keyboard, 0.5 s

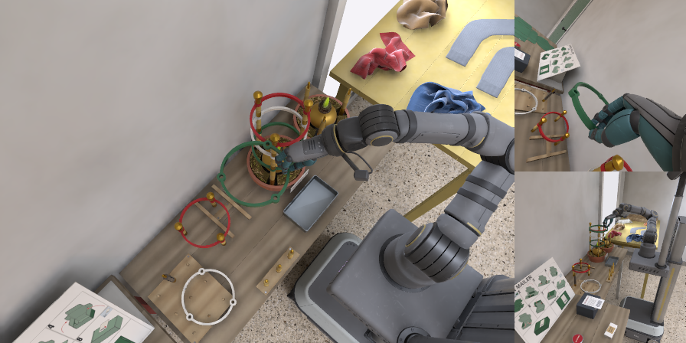R 58 717 307, -31 95 -1, -95 -31 -6, 3, tips 12 32 104, 20 46 106, 5 48 105. Base. Camera 1106, -1 92 39, 100 2 0

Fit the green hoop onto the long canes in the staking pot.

> d67 r45 w84 e17 x3 thumb 1 0 0
